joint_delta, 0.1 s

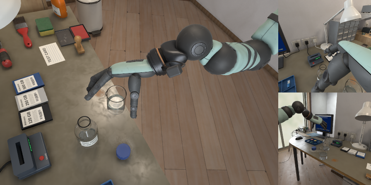R joints -6 22 99 37 -63 23, 647 -11 243, 50 32 -80, 66 -75 12, 96, tips 15 -12 123, 26 105 124, 5 106 125, -16 106 122, -40 102 103. Torso joints 431. Camera 748 211 653, -36 -45 -82, -87 48 12

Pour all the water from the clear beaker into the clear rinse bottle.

R473451515596577551500i500500500r500500500
